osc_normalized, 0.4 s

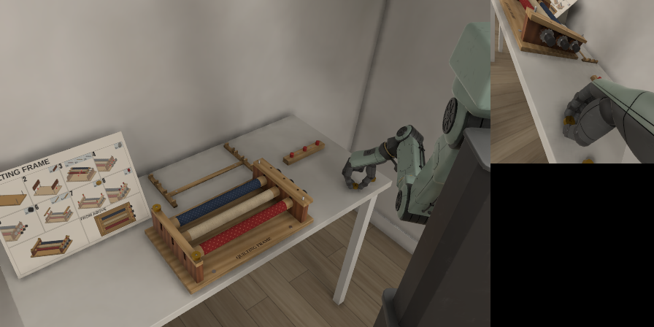R 599 43 840, 1 2 -100, 25 97 2, 13, tips 20 38 148, 32 71 150, 7 70 149, -13 49 75. Base. Camera -599 398 1871, 77 4 -63, 8 -100 4

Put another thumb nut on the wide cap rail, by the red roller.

[-0.135, 0.147, 0.257, -0.001, -0.002, 0.044, 1.00, -0.002, 0.008, -0.003, -0.003, -0.008, -0.001, 0.001, -0.010, -0.003, 0.000, 0.003, -0.020, 0.000, 0.000, 0.000]
